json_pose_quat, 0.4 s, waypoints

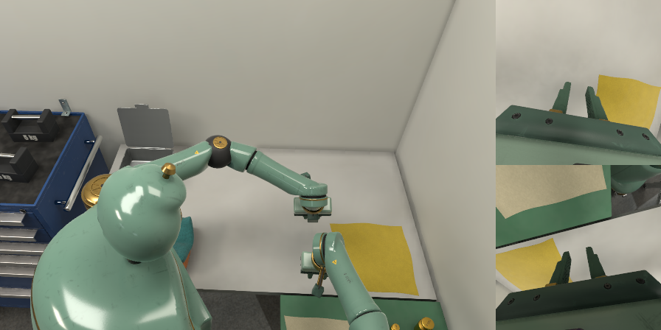R 491 -78 113, 10 14 -99, -81 59 1, 30. L 610 96 107, 28 21 -94, 80 -59 10, 29. Base. Camera 61 -410 1131, 35 58 -74, 85 -53 -1
{"right": {"position": [0.491, -0.078, 0.113], "rotation": [0.075, -0.451, 0.888, 0.042], "gripper": 0.030}, "left": {"position": [0.610, 0.096, 0.107], "rotation": [0.031, -0.875, -0.451, -0.175], "gripper": 0.029}, "base": [0.000, 0.000, 0.000]}

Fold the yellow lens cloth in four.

{"right": {"position": [0.492, -0.079, 0.112], "rotation": [0.079, -0.454, 0.886, 0.047]}, "left": {"position": [0.611, 0.096, 0.106]}, "base": [0.029, -0.010, -0.006]}
